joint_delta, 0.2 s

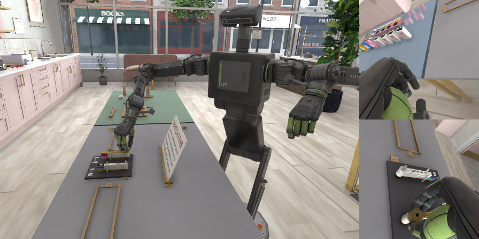R joints 70 65 -94 99 51 -39 43, 517 -318 64, 0 0 -100, 99 17 0, 17, tips 15 30 124, 24 63 126, 6 62 125, -10 43 56, -22 42 51. L joints 78 89 -70 120 80 -62 22, 429 370 266, 1 0 -100, -98 20 -1, 8, tips 17 -30 107, 18 -64 108, 7 -43 74, -10 -40 66, -22 -39 60. Torso joints 463. Base. Camera 1218 490 561, -77 -56 -32, -59 81 2

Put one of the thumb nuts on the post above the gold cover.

R480466524541359330799485t504512497i498489497m500493497r500500500l500500500 L500501500500501500499499t500500500i500500500m500500500r500500500l501500500 B500500500
